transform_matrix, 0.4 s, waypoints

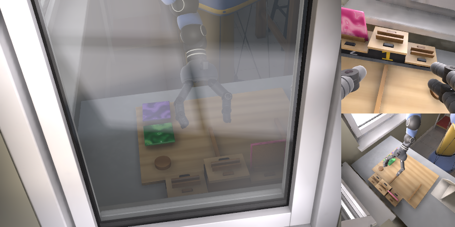R 734 -825 147, 61 -42 -67, -48 -87 10, 105, tips 0 -65 177, 15 63 178, -15 63 178. Base. Camera 1499 -1491 957, -65 46 -61, 63 77 -9
matrix: 0.625 -0.482 0.614 0.734 -0.261 -0.870 -0.418 -0.825 0.735 0.101 -0.670 0.147; gripper: 0.105; thumb: 0.000 -0.065 0.177; index: 0.015 0.063 0.178; middle: -0.015 0.063 0.178
base: 0.000 0.000 0.000

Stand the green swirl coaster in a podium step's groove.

matrix: 0.676 -0.482 0.558 0.606 -0.300 -0.871 -0.390 -0.910 0.674 0.096 -0.733 0.086; index: 0.015 0.064 0.178
